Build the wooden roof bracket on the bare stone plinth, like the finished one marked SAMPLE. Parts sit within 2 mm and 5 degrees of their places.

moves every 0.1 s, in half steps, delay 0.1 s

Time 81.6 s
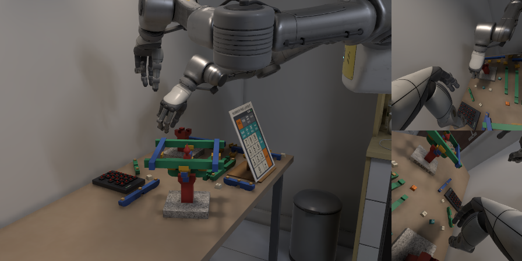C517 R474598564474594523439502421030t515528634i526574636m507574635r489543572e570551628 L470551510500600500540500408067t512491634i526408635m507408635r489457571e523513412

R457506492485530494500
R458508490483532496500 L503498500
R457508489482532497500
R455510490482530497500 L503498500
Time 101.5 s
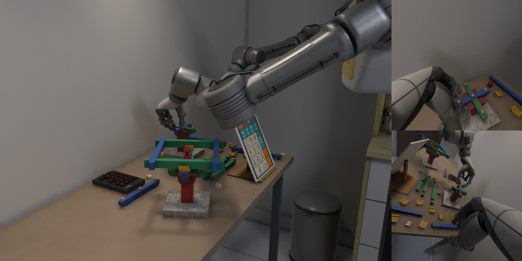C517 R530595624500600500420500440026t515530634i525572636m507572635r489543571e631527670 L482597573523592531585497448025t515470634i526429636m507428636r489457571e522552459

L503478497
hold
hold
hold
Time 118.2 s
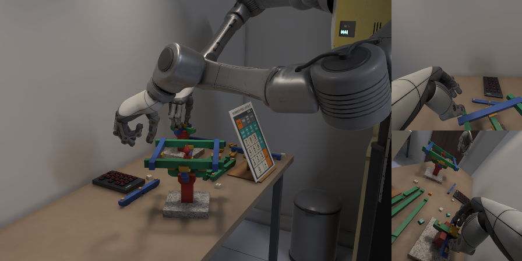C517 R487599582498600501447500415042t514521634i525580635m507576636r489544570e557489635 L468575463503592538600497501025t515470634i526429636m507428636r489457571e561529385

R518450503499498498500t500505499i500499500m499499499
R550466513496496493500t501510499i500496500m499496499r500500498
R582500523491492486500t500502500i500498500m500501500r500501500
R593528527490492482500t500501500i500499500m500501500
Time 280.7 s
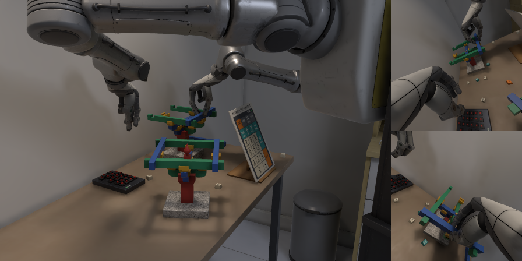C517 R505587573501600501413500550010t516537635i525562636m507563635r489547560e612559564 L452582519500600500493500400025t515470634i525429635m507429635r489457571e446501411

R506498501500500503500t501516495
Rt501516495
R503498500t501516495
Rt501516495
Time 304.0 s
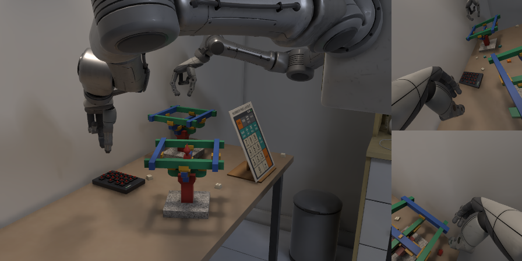C517 R490579616493598482406500535034t515526634i526575635m507575635r489543571e604550605 L445582472500600500535500406025t515470634i525429635m507429635r489457571e484501370

R511600517490494503500
R499606498494498502500
R494606489
R494592487
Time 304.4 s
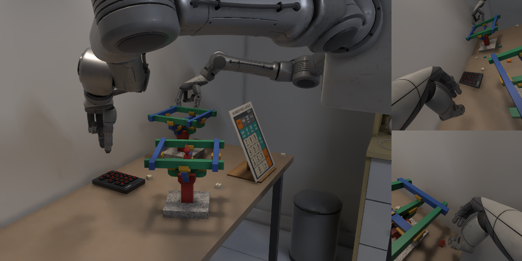C517 R492598620492597475405500531034t515526634i526575635m507576635r489543571e605556601 L445582472500600500535500406025t515470634i525429635m507429635r489457571e484501370

R496572485
R497544490
R501518494
hold
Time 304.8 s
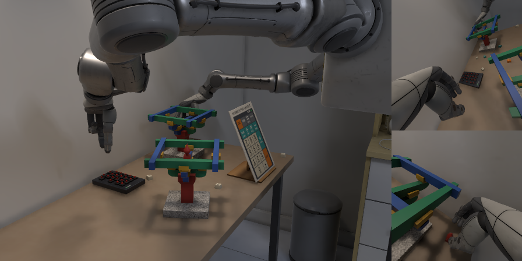C517 R490614617492596475405500531034t515526634i526575635m507576635r489543571e603562596 L445582472500600500535500406025t515470634i525429635m507429635r489457571e484501370

hold
hold
R503518500t500503500i500497500m500497500e493500498
R503538500500502500500t501504500i500496500m500495500e490506490
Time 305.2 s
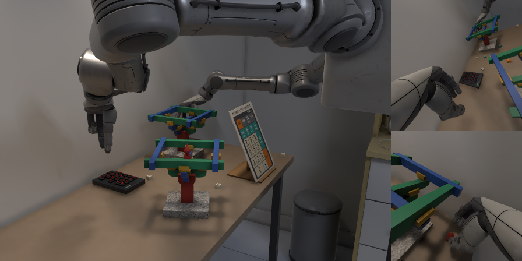C517 R490615617492597475405500531033t515526634i526575635m507575635r489543571e603562596 L445582472500600500535500406025t515470634i525429635m507429635r489457571e484501370

R503542500500504500500i500496500m500495500
R502534499t501503500i500496500m500495500
R502518499t500503500i500496500m500495500
Rt500503500i500495500m500495500
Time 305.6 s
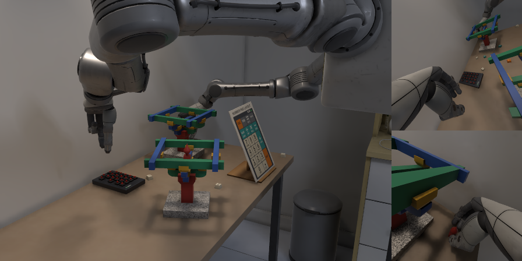C517 R490624617492597475406500533023t515530634i526570635m507569635r489543571e602564594 L445582472500600500535500406025t515470634i525429635m507429635r489457571e484501370

R503498500t500503500i500495500m500495500
Rt501503500i500495500m500495500
Rt501503500i500495500m500495500
Rt501504500i500495500m500495500
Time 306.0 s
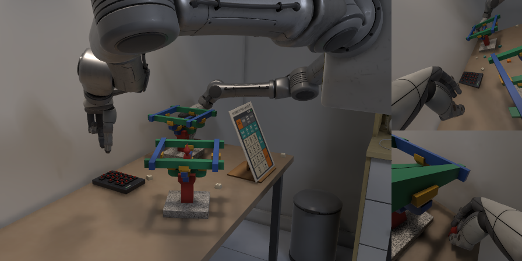C517 R490624617492597476406500533014t516534634i526564635m507563636r489543571e601565593 L445582472500600500535500406025t515470634i525429635m507429635r489457571e484501370

Rt500499500i500495500m500500499
Rt500504499i499499499m500498499
R503494500t501510497i499497498m500496498r500500498
R505468503t501512497m500495498r500500497
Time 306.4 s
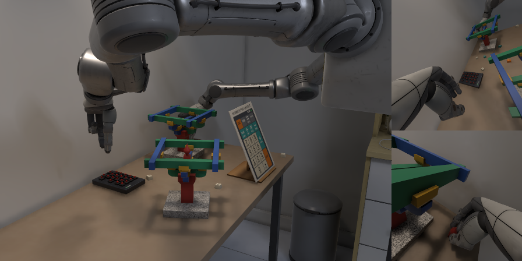C517 R490624617492597476406500533012t516533634i526562636m507561635r489543571e601565593 L445582472500600500535500406025t515470634i525429635m507429635r489457571e484501370

R507436505t501510497r500500497
R509410508t501510498i499494499m499495498r500500497
R512398511t501510497i498494498r500500497
R510392510t501512497i498493498m499494498r500500497
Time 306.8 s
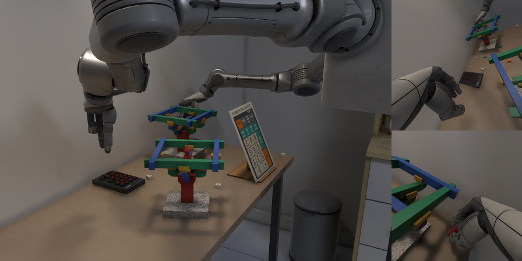C517 R491609619491597476406500533010t516535634i526562636m507561635r489544567e604561597 L445582472500600500535500406025t515470634i525429635m507429635r489457571e484501370

R508392506t501513496i498493497m500494497r500500497
R507390505500502500500t501513496r500501497
R505394496500504500500t501513496r500501497
R501404473498504501500t501513496
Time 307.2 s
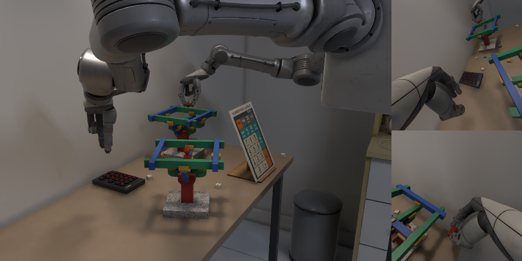C517 R492586620491597476406499534010t516535634i526562635m507560635r489544563e606553604 L445582472500600500535500406025t515470634i525429635m507429635r489457571e484501370

R498422447497506500500t501513496r500501498
R493456420499508498500t501513496
R491484401499508498500t501513496r500501499e483518486
R490500394500508500500t500513496r500502499e479526478
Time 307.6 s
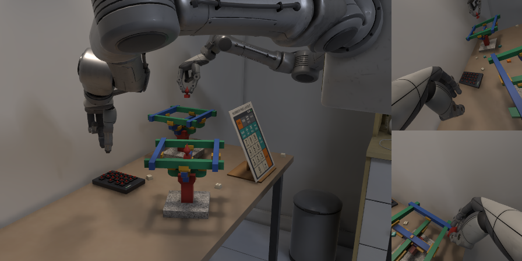C517 R491573607490597476408500539010t516535634i526562635m507560635r489545561e605550605 L445582472500600500535500406025t515470634i525429635m507429635r489457571e484501370

R490508397500508500500t500513496
R490528407497508500500t500513496
R494548427497506500500t500513496
R498554457500504500500t500513496
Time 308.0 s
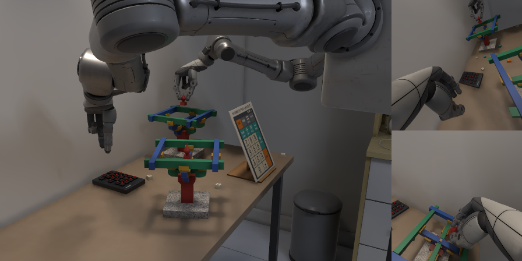C517 R489577586488596476411500545010t516535634i526562635m507560635r489547560e601557599 L445582472500600500535500406025t515470634i525429635m507429635r489457571e484501371

R501548486t500513496
R503528500t500513496
R504510502t500513496
Rt500513496
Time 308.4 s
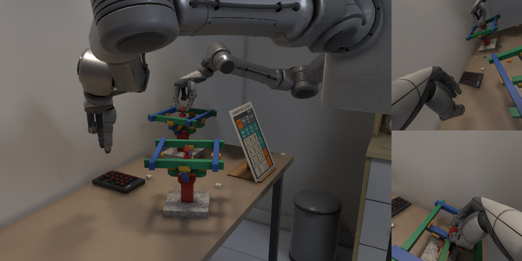C517 R488585583488597477411500546010t516535634i526562635m507560635r489547560e602563595 L445582472500600500535500406025t515470634i525429635m507429635r489457571e484501371

Rt500513496
Rt500513496
R502500499507498499500t500513496
R503504497513496500500t500513496
R503506497510498500500t500513496
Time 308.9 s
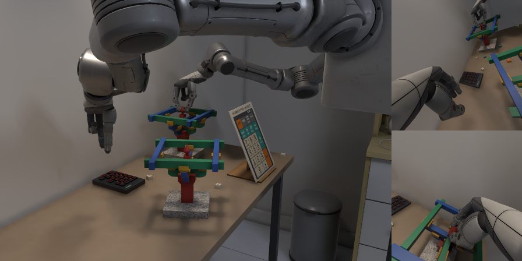C517 R488586582489597480411499545010t516535634i526562635m507560635r489547560e601563595 L445582472500600500535500406025t515470634i525429635m507429635r489457571e484501370

R504506499t500513496i499493498
R503506500t500513496
R503508500t500513496
Rt500513496
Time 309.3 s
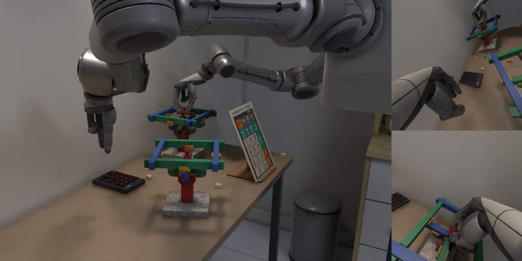C517 R488587582489598483411498545010t516536634i526562635m507560635r489547560e601564594 L445582472500600500535500406025t515470634i525429635m507429635r489457571e484501371

Rt500513496
Rt499513496
Rt499513496
Rt500510497i499495498m500496498
Rt500503499i500498499m500498499
Rt500499500i500501500m500501500
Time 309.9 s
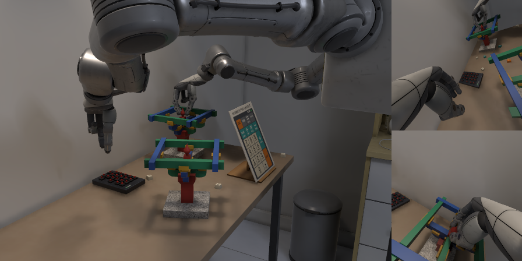C517 R488588582489598483411498545010t516535634i526562635m507560635r489547560e602564594 L445582472500600500535500406025t515470634i525429635m507429635r489457571e484501371

hold
Ri500501500m500501500
Rt500499500i500501500m500501500
Rt500497500i500503500m500503500
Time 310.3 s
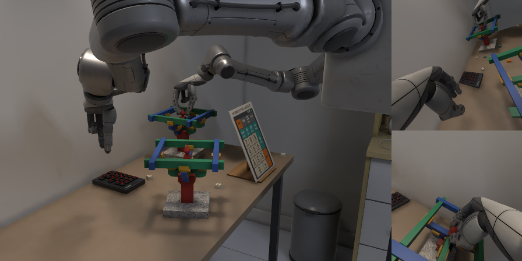C517 R488588582489598483411498545013t516534634i526564636m507562635r489547560e602564594 L445582472500600500535500406025t515470634i525429635m507429635r489457571e484501371

Rt499493500i499508500m500510500r500498503
Rt499491500i499511500m500513500r500497507
Rt498490500i499512500m500514500r500497507
Rt498491500i500510500m500511500r500498507
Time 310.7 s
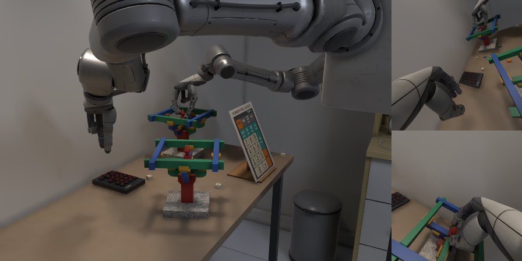C517 R488588582489598483411498545027t515528634i526571635m507571635r489545563e602564594 L445582472500600500535500406025t515470634i525429635m507429635r489457571e484501371

hold
Rt500498500r500500503
hold
R503494500r500500501
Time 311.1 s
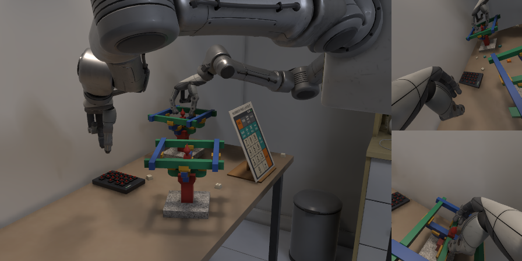C517 R488588582489598483411498545046t513519634i526581635m507581635r489543570e602564594 L445582472500600500535500406025t515470634i525429635m507429635r489457571e484501371

R504466502
R508436504
R526418515504498499500
R545412530507498496500
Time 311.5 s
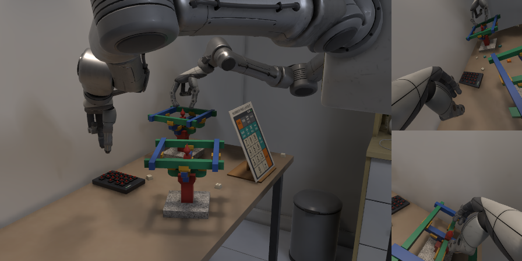C517 R490577584489598484410497544046t514520634i526581635m507582635r489543571e601559598 L445582472500600500535500406025t515470634i525429635m507429635r489457571e484501371

R566420542506500495500e533448546
R578430550508500494500
R583438553509500492500
R586442554509500492500
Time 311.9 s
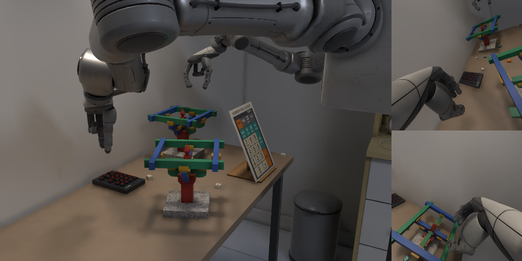C517 R503563592492599490410498544046t514520634i526581635m507582635r489543571e608551605 L445582472500600500535500406025t515470634i525429635m507429635r489457571e484501371

R583444553509500492500
R584444555509500492500
R586452554508500494500
R583462553508500494500
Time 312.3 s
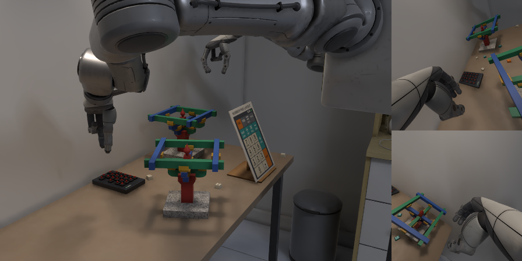C517 R523550606497600497410498544046t514520634i526581635m507582635r489543571e626540613 L445582472500600500535500406025t515470634i525429635m507429635r489457571e484501370

R566488542
R543512527502500496500
R520516512
R505506503
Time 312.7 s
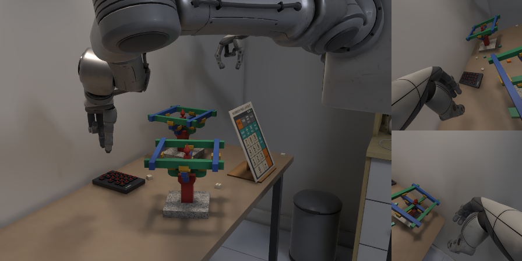C517 R533550612500600500410500544046t514520634i526581635m507582635r489543571e636537614 L445582472500600500535500406025t515470634i525429635m507429635r489457571e484501371

hold
hold
hold
hold
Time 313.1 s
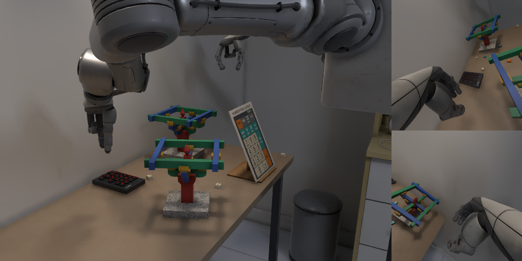C517 R533551612500600500410500544046t514520634i526581635m507582635r489543571e636537614 L445582472500600500535500406025t515470634i525429635m507429635r489457571e484501371

hold
hold
hold
hold
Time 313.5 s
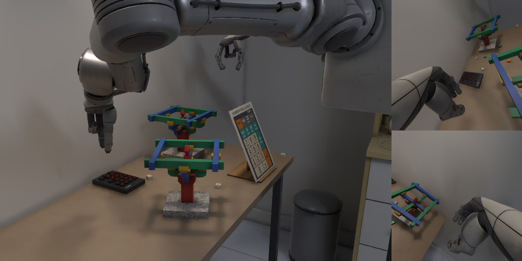C517 R533551612500600500410500544046t514520634i526581635m507582635r489543571e636537614 L445582472500600500535500406025t515470634i525429635m507429635r489457571e484501371

hold
